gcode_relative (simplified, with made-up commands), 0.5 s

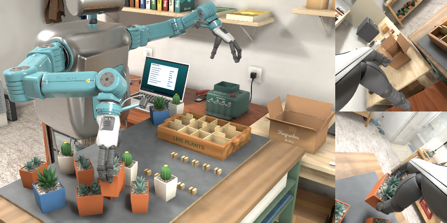R 566 -516 181, 1 0 -100, 43 -90 0, 67, tips 15 6 124, 21 89 126, 4 89 125. L 468 400 264, 0 0 -100, -100 0 0, 96, tips 15 12 123, 21 -106 124, 4 -106 125. Base. Camera 1147 -1203 695, -48 79 -37, 85 52 1

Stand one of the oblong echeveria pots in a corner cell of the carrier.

T1 G91 G1 X-31.5 Y125.2 Z39.3 A0.1 B0.1 C13.6 S52.3
